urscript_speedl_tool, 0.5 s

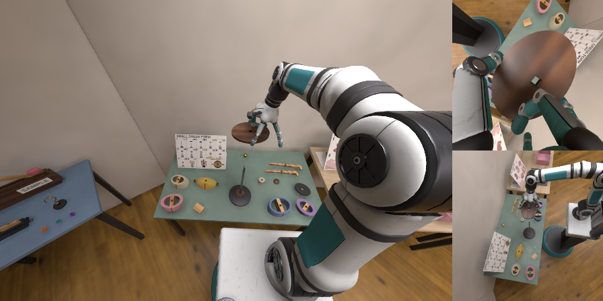R 134 451 502, -24 97 3, 31 5 95, 158, tips 0 -74 148, -20 7 93, 38 60 151, -69 95 129, -112 -36 129. Base. Camera 1103, 0 76 66, 100 0 0

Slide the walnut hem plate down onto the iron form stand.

speedl(in_tool([-0.012, 0.005, 0.053, 0.00, 0.00, 0.00]), a=5)
rq_move(22)
set_thumb([0.000, 0.000, 0.000])
set_index([0.000, 0.000, 0.000])
set_middle([0.000, 0.000, 0.000])
set_ring([0.000, 0.000, 0.000])
set_little([0.000, 0.000, 0.000])
set_base([0.001, -0.001, 0.001])
